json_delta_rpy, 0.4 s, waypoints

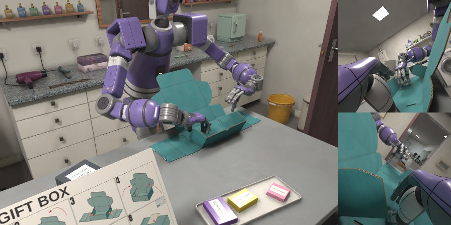R 439 -65 863, 2 35 -94, 2 94 35, 24, tips 15 29 124, 21 67 125, 4 68 125, -13 68 122. L 389 175 909, 5 -72 -69, -27 65 -71, 96, tips 15 13 123, 21 -106 124, 4 -106 126, -13 -107 122. Base. Camera 1214 -752 1467, -74 51 -44, 58 82 -3

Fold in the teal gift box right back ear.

{"right": {"position": {"x": -0.3, "y": -2.8, "z": -13.7}, "rotation": {"roll": -0.2, "pitch": 0.3, "yaw": 0.1}, "grip": 0.57, "thumb": {"thumb_x": -4.7, "thumb_y": -30.8, "thumb_z": 0.9}, "index": {"index_x": 0.0, "index_y": 0.2, "index_z": 0.0}, "middle": {"middle_x": -0.2, "middle_y": -0.1, "middle_z": 0.2}, "ring": {"ring_x": 0.0, "ring_y": -0.1, "ring_z": 0.0}}, "left": {"position": {"x": -8.2, "y": 4.3, "z": -2.0}, "rotation": {"roll": 0.0, "pitch": 1.5, "yaw": 0.2}, "thumb": {"thumb_x": 0.1, "thumb_y": -0.7, "thumb_z": 0.4}, "index": {"index_x": -0.1, "index_y": 0.3, "index_z": 0.3}, "middle": {"middle_x": 0.0, "middle_y": -0.2, "middle_z": 0.0}}, "base": {"forward": 0.1, "left": 0.0, "turn_left": 0.0}}
